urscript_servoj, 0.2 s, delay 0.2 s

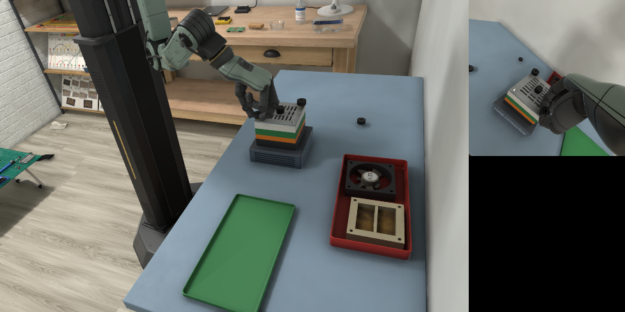R joints 30 -4 124 26 -93 -38, 470 -111 154, -1 1 -100, 96 27 -1, 14, tips 19 40 148, 31 74 150, 7 73 148, -13 49 75. Torso joints 757. Camera 876 -818 623, -46 66 -60, 86 50 -12
servoj([0.5303, -0.0659, 2.1707, 0.4491, -1.6288, -0.6646])
rq_move(223)
set_thumb([0.019, 0.040, 0.148])
set_index([0.031, 0.074, 0.150])
set_middle([0.007, 0.073, 0.148])
set_ring([-0.013, 0.049, 0.075])
set_torso([0.757])

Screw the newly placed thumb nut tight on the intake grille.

servoj([0.3334, -0.1669, 2.2707, 0.0264, -1.4609, -0.0389])
rq_move(254)
set_thumb([0.022, 0.059, 0.142])
set_index([0.029, 0.063, 0.147])
set_middle([0.007, 0.067, 0.146])
set_ring([-0.013, 0.050, 0.071])
